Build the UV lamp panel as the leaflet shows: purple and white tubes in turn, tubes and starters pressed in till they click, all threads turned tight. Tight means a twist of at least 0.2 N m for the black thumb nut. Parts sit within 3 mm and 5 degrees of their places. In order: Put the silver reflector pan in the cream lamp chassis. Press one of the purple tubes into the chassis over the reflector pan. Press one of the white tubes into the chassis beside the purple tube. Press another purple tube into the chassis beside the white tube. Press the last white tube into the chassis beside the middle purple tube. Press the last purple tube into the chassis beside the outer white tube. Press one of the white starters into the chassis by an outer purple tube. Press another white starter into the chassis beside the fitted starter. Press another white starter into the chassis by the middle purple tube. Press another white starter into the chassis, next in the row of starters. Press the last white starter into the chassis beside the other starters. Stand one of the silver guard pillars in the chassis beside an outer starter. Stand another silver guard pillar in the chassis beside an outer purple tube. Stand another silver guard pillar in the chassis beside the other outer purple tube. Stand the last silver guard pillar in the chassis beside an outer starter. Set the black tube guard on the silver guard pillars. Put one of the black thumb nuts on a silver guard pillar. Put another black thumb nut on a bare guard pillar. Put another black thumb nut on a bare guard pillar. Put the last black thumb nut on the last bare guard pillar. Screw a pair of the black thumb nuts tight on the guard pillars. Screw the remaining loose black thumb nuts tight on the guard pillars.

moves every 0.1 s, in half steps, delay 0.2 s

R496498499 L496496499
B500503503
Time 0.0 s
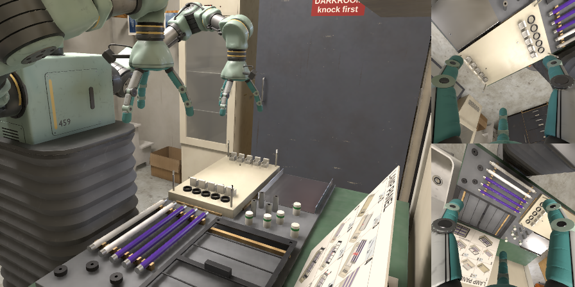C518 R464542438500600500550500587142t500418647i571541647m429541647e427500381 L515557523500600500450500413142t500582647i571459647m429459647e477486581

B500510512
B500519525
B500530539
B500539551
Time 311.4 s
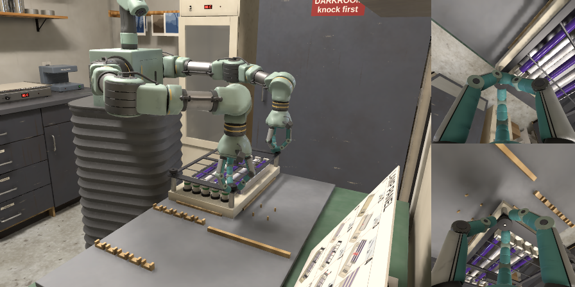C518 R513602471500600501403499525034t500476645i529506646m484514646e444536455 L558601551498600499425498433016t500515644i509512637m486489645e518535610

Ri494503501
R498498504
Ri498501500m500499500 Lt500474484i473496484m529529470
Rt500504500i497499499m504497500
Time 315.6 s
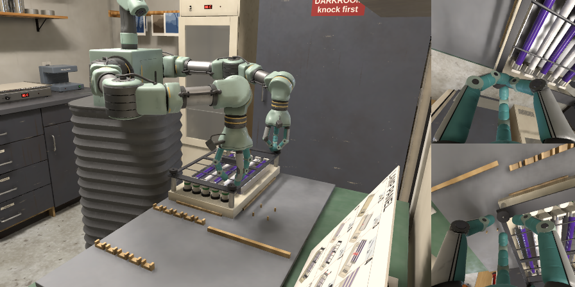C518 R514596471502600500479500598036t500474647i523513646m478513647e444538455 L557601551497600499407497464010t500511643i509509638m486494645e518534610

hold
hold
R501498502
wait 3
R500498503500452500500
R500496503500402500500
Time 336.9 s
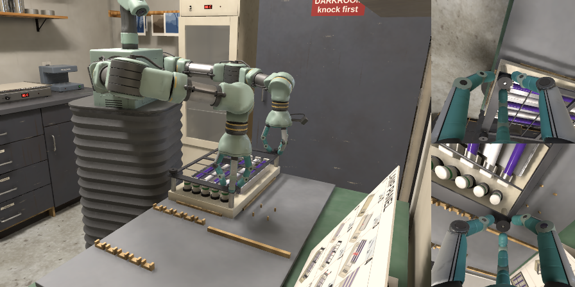C518 R512601470496600498584502446036t500474647i522513646m477513647e446527457 L558602552500600499530499405034t500525647i521487647m478487646e519539612

Rt500505500i497498500m504498500
hold
R497496503500502500500t500506500i496498500m504498500 Lm499501501
R497496503500504500500t500506500i496498500m504498500
R498496504500508500500t500505500i496498500m504498500
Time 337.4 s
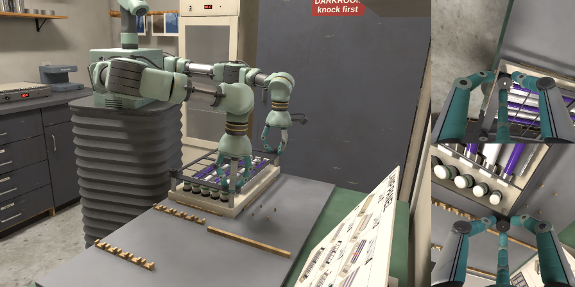C518 R512601470496600498584502446028t500479647i520512646m481511647e446527456 L558602552500600499530499405034t500525647i521487647m479487647e519539612

R500498503499510498500t500501500i496498500m504498500
R500498503499516498500i501500500m502499500 Lm499500500
R498498501500524500500t500513494i486492493m514492492
R497498503500542500500t500525486i473485482m527484481
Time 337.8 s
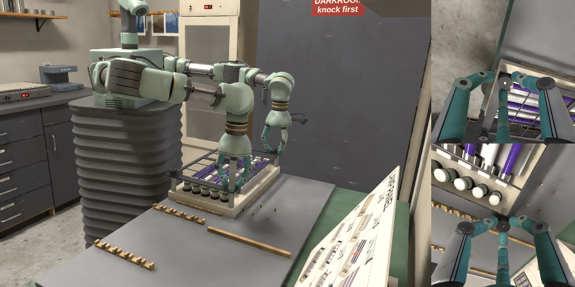C518 R512601470496600498581502441024t500480647i518510647m483510647e446527456 L558602552500600499530499405034t500525647i521487647m479488647e519539612

R500496503500556500500t500526485i470484479m529483479
R500496503500564500500t500523487i473486482m524483482 Lm499500500
R500496503500566500500t500524487i472486481m524481481
R500494503500568500500t500526484i467486477m525477478
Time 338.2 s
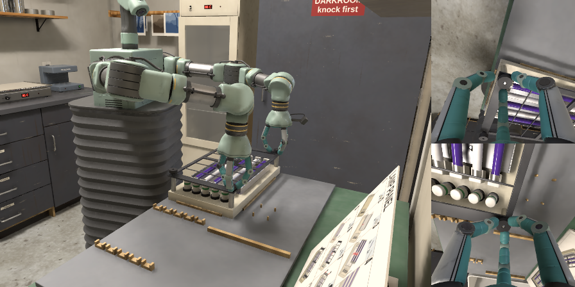C518 R512601470495600500560502420019t500483646i517507646m488512645e446528456 L558602551500600499530499405034t500525647i521487647m478488647e519539612

R501494504499566498500t500529482i463486473m525474476
R501494504499554498500t500530480i460488471m524471475
R500496503500490500500m521470476
Ri457492471m519468476
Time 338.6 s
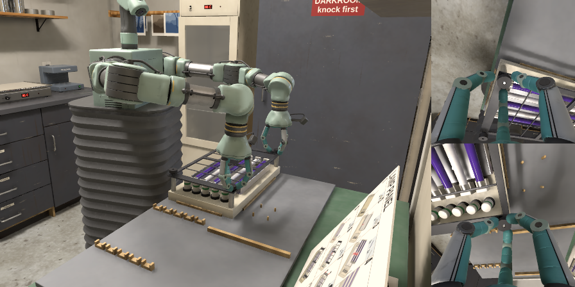C518 R511601469495600501525502403020t500483646i521502645m495515644e445529456 L558602551500600499530499405034t500525647i521487647m478488647e519539612

Rt501530481i457493471m517467476 Lm500499500
Lm501500500
Rt501530481i458492471m519466475
Rt501524487i465490478m518473481 L495494504t500501500i501500500m500499500
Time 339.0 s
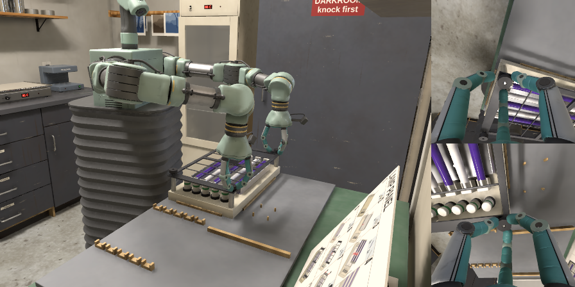C518 R511601469495600501538503407019t500483646i520504645m493514644e446529456 L558602552500600499530499405034t500525647i521487647m478488647e519539612

Rt500508496i488497495m507492495 L488482507500494500500
R501494504t500499500i501500500m500501500 L480466514500484500500m499499500
Rt500498500i501501500m498501500 L464460522500450500500
R499492506t500497500i502502500m497501500 L450464530500414500500t500499499
R497484505t500497500i502503500m497501500 L438472538498384501500
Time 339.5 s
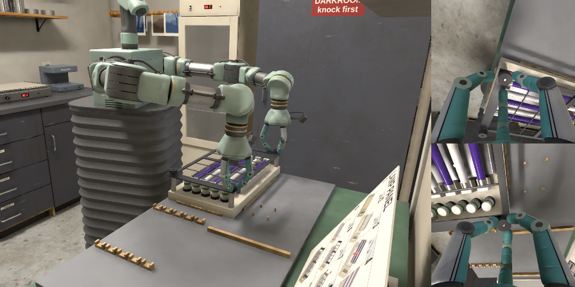C518 R511601469495600501537503407023t500481647i522504646m492515645e446529456 L556598552501600499535499406036t500527647i522487647m478487647e521537616

R489476509t500494500i503506501m491501501 L433480539498374501500
R470468517500486500500i500506501m488499502 L432486540498368501500e509532549
R450466528500470500500m490497502 L431492538501368502500e504540540
R424468543500444500500t500499500i499503500m494497501 L431494538500366503500
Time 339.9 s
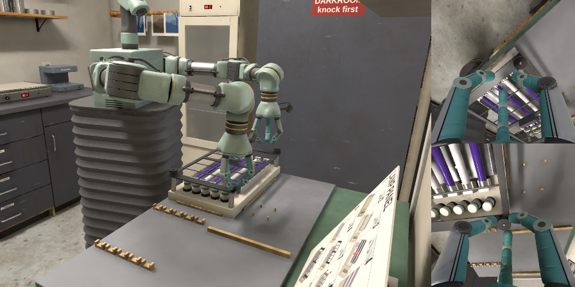C518 R511599470495600501537503407031t500476647i524508646m486517645e444527455 L546594558502600498586498449036t500526646i522487647m477487647e523538628

R403476555500426500500 L431496538500368503500
R385484568500412500500m499499500 L432498540500368503500
R378490571500406500500i500501500 L432498540500368503500
R383496569500408500500 L433500539500368503500e492556519
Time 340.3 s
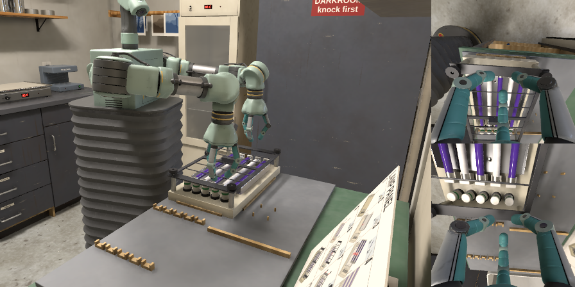C518 R497594478496600499567502426036t500474647i523512647m478514647e433525451 L534593565502600499596499528036t500526646i522487647m477487647e524546635

R392498564500414503500 L433500539500368503500e491554518
R409500553500428503500 L435502537500372503500e494538521
R426502545500442503500 L441502535500380503500e499512527
R446504531501462502500 L450504530501410502500e502496524
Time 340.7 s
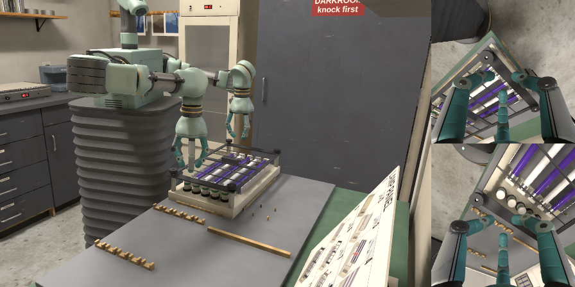C518 R477594489497600496596502472036t500474647i523513647m478513647e423525449 L522593571501600500546500589036t500526646i522487647m477487647e523555640

R462504523501478502500 L462504523501442502500e501496517
R479502512 L479504515501474502500e500498510
R491500508500496500500
hold
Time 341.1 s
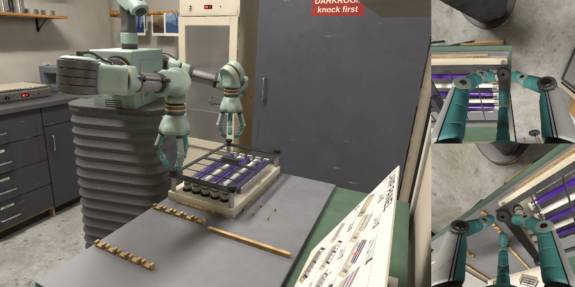C518 R468595494497600496600502495036t500474647i522513647m478513647e420525448 L514594576500600500496500600036t500526646i522487647m477487647e523555643

R498498504
hold
hold
hold
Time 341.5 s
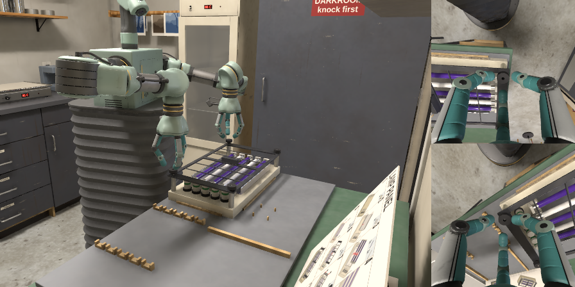C518 R467595495497600496600502496036t500474647i522513647m478513647e419525448 L514595577500600500494500600036t500526646i522487647m477487647e523555643

hold
L498498501
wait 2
R501508504 L500508500e500500500
R502520506 L500520500e500502503
R501528504 L503528500e499504506
R500524503 L501524502e498512504
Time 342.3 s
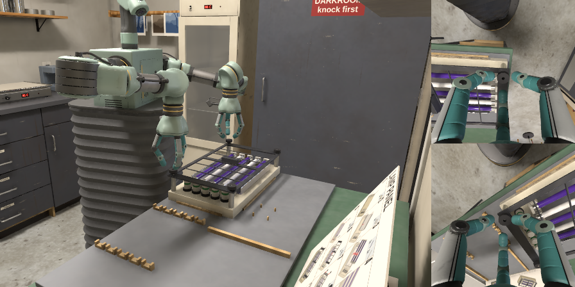C518 R467596495498600496600502496036t500474647i522513647m478513647e420526448 L514596576500600500494500600036t500526646i522487647m477487647e523555643

R500514503 L500514503
hold
hold
hold
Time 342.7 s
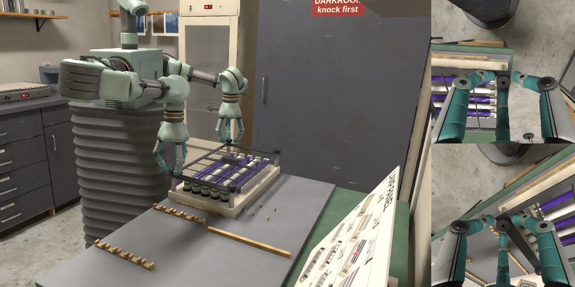C518 R468600495497600496600502496036t500474647i523513647m478513647e421528448 L514600576500600500494500600036t500526646i522487647m477487647e522556644

Rt500505500i496498500m504497500 Lt500496500i495503499m504503500
R498496501500502500500
R498496501500504500500t500505500i496498500m504497500 L498498501500504500500t500496500i495503500m504503500
R498496501500512500500t500505500i496498500m505497500 L498498501500510500500t500496500i496502500m505502500
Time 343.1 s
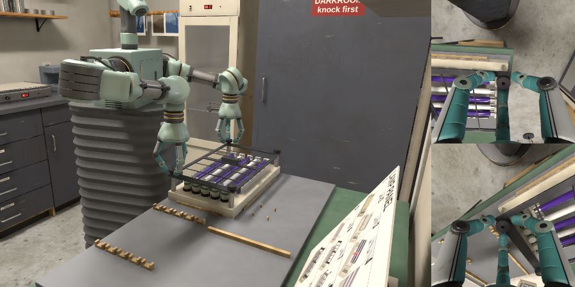C518 R468600495497600496600502496030t500477647i520512647m480512647e421528448 L514600576500600500494500600030t500523646i520489646m480488647e522556644

R498498501500530500500t500505500i496498500m505497500 L498498501500530500500t500496500i496502500m505502500
R498498501500554500500t500501500i496498500m505497500 L498498504500554500500t500496500i495502500m505502500
R500498503500588500500t500502499i498499499m502499499 L500498503500588500500t500499500i499501500m502501500
R500498503500614500500t500508496i491495495m508494495 L498498501498618501500t500494497i492505495m509505495
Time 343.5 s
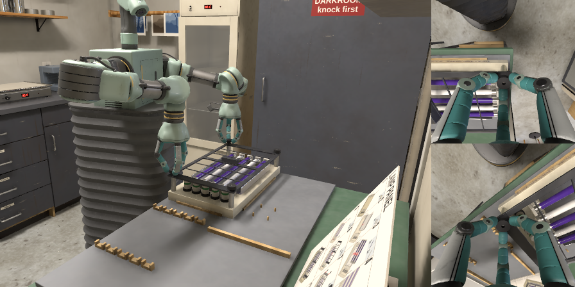C518 R468600495497600497598503480023t500481647i518510647m484510647e421528448 L514600576500600501510499600023t500520647i516491647m483490647e523554644

R500498503500632500500t500515493i484491491m516490490 L498498501498636501500t500488494i485510490m517509490
R498498501500638500500t500516492i482490489m518488488e494510499 L500498503498642501500t500483492i480512487m521512487
R498496501500640500500t500517492i481490489m519487488 L498496501499644498500t500484492m520511488
R498496501500640500500 L498496501499644498500i481510489
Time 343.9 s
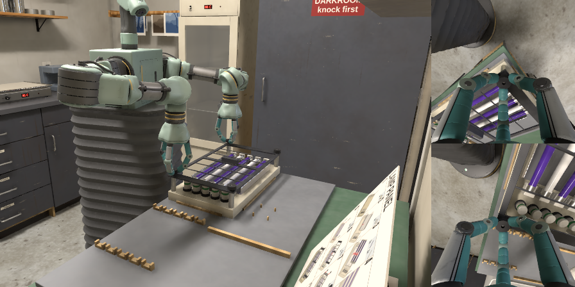C518 R468600495495600500549503413020t500482646i516509646m485509646e420531448 L514600576499600501583500556020t500519646i515492646m485491646e524547645

R500496503500640500500 L498496501499644498500
R500496503500640500500i483489490 L498496501500644500500m519511489
R498496501499640498500 L497496500500644500500e503462497
R498496501497640500500e490508500 L497496500500644500500
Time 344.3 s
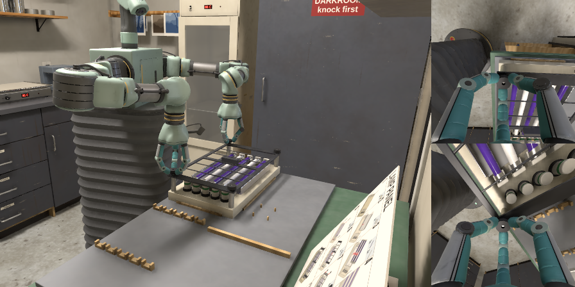C518 R468600495496600504476503403020t500482646i515510646m485510646e417533447 L514600576500600501598500483020t500519646i515492646m485491646e525538645

R500496503498640501500 L497496500498644501500
R500494503500640500500 L497496500500644500500i480509489m518512489
R500496503499638498500 L497496500500644500500
R498496501499638498500m518485487 L496496501500644500500
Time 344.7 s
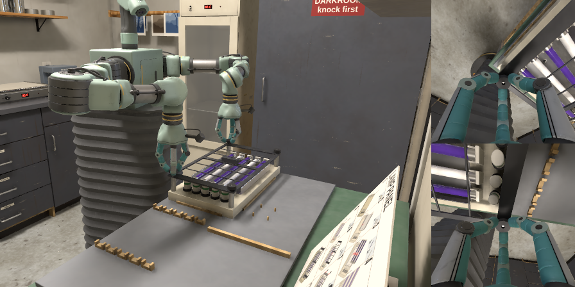C518 R468600495500600505407502464020t500483646i515510646m485510646e414535447 L514600576500600500539500408020t500518646i515492646m485490646e525532645

R498496501499640498500 L496496501500644500500
R498496501500640500500 L496496501498644501500
R500496503500640500500e507504499 L496496501500644500500
R500496503500640500500 L496496501500644500500t500486493m519513488
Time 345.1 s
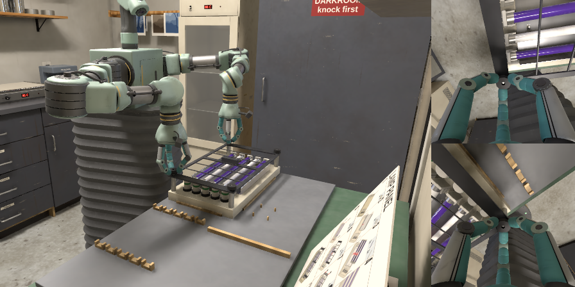C518 R468600495504600503407502537020t500482646i515510646m485510646e413537447 L514600576501600500464500407020t500518646i515492646m485491646e524525644

R500494503499640498500 L496496501500644500500
R498494501499640498500 L497496503500644500500
R500494503500640500500 L495496504500644500500
R500496503500640500500 L495496504500644500500e496482493
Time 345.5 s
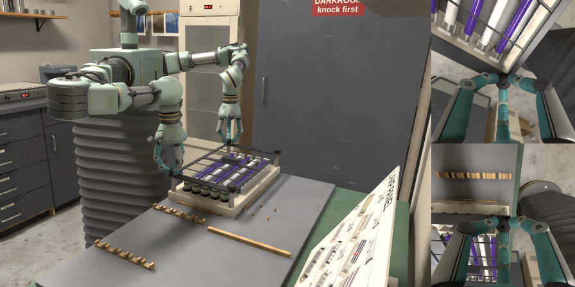C518 R468600495505600499478502597020t500483646i515510646m485510646e414538447 L514600576500600500402500479020t500518646i514491646m484491646e523519642

R500496503500640500500 L497496503501644502500
R498494501498640501500i482488489m517485488e523506502 L497496503501644502500
R498494501498640501500 L498494504500644500500
R498494501500632500500 L498494504500636500500
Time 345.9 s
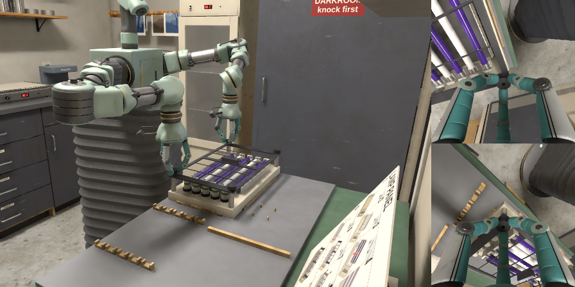C518 R468600495502600496550502587020t500482646i516510646m485509646e417540448 L514600576500600500415500553020t500518646i514491646m484491646e523515641

R498494501500592500500 L498494504500596500500
R498494501500546500500 L498496501500548500500
hold
hold
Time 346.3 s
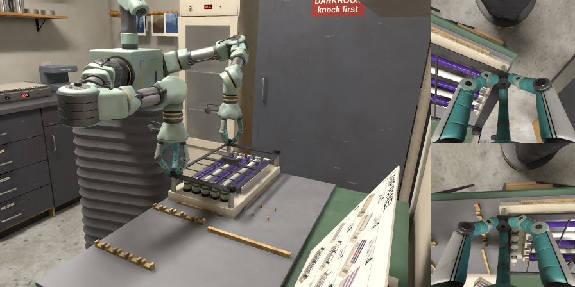C518 R468600495499600496591503542020t500482646i516509646m485509646e419542448 L514600576500600500464500593020t500518646i514491646m484491646e522513640

Lm521511487
hold
Ri483488489m517484488
L500494503
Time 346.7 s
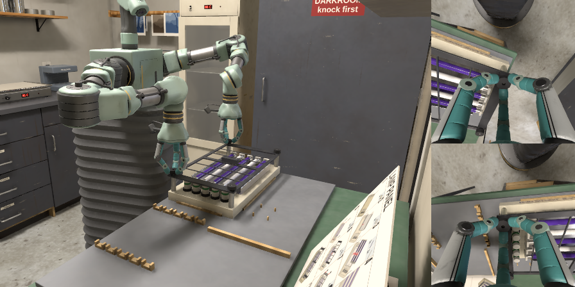C518 R468600495499600496591503541020t500482646i516509646m485509646e419542448 L514600576500600500464500593020t500518646i514492646m484491646e522513640

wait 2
R497496503499494498500t500513494i487491493m513489492 L500494503500494500500t500489495i486508492m516509491
R497496503499482498500t500504498i495497498m504496498 L498494501500482500500t500496499i495503498m506503498
R498496501500444500500t500499500i501500500m499500500 L498494501500444500500t500501500i500499500m499500500
R498496501500404500500t500498500i502501500m498501500 L498496501500404500500t500502500i501498500m498499500
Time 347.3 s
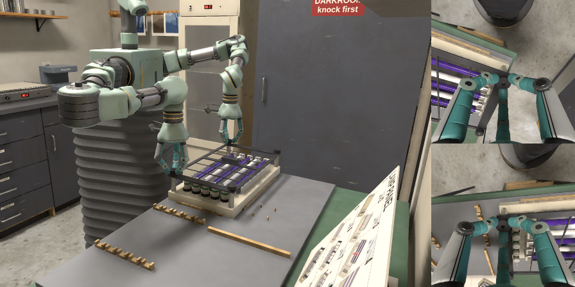C518 R468600495500600495590502543020t500482647i516509646m485509646e419542448 L514600576499600500463500593020t500519646i515492646m484491646e522513640

R498496501500374500500t500497500i503501500m498502500 L498496501500376500500t500503499i502498499m497499499
R496496501500366500500t500496500i503501500m497502500 L498498501500368500500t500504499i503497499m496498499
R497498503500364500500t500494500i505501500m495503500e487484497 L498500501500366500500t500505500i505497500m495498500
R498498501500364500500t500496500 L498500501500366500500i505497501
